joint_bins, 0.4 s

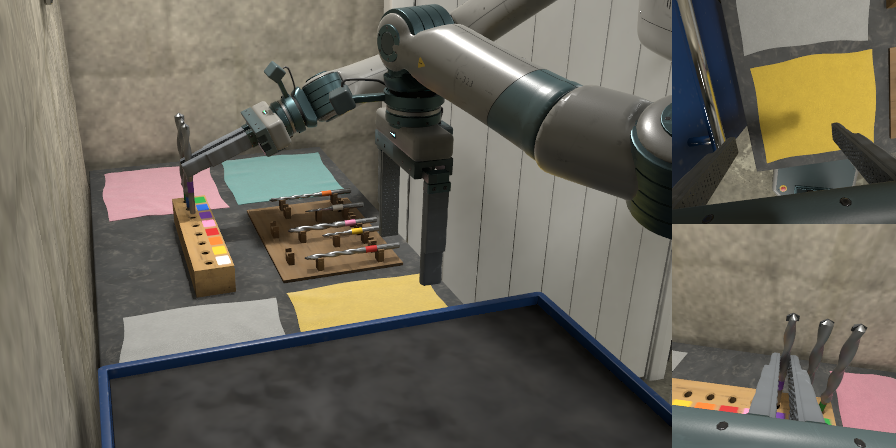R joints 48 26 -65 83 -4 -38 64, 849 -104 938, 90 24 -38, 25 -97 0, 12. L joints 54 47 -60 115 69 -101 74, 531 263 954, 0 0 -100, 25 -97 0, 128. Torso joints 816. Camera 656 1120 1378, -4 -91 -41, -100 4 -1

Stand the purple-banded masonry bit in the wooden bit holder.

125 126 129 123 124 132 129 0 128 128 128 128 128 128 128 255 128
